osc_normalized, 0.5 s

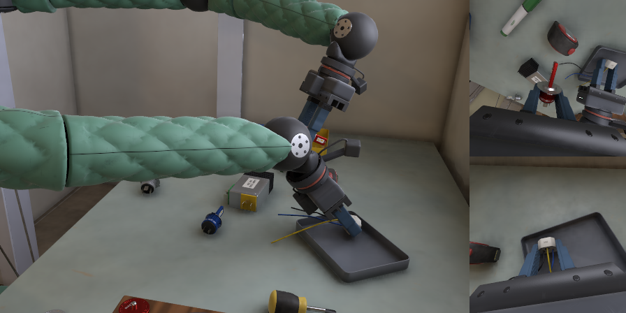R 1059 -31 28, 55 32 -77, 51 -86 1, 31. L 950 86 146, -34 -25 -91, 60 -80 0, 29. Camera 1062 -775 440, -26 89 -38, 96 29 3

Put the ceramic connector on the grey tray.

[-0.002, -0.004, -0.027, 0.000, 0.000, -0.001, 0.61, -0.001, -0.011, 0.000, 0.000, 0.000, -0.001, 0.99]
